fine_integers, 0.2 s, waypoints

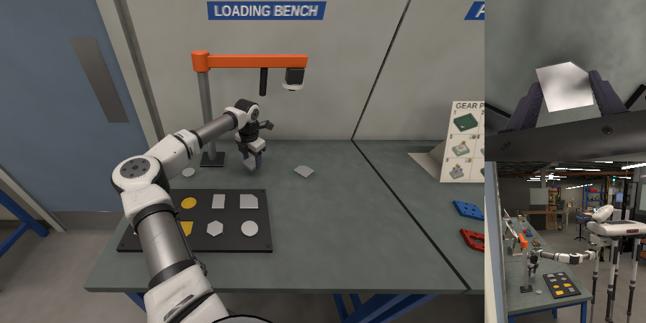R 855 -39 918, 12 -11 -99, -75 -67 -2, 59. Base. Head 0 39. Camera 256 0 1399, 78 0 -63, 0 -100 0
85538,-3874,91843,28074,-12602,2475,5948,0,0,0,5,6792

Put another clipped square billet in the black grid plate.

81661,-462,93444,27286,-13999,2296,4935,0,-2,0,27,6773
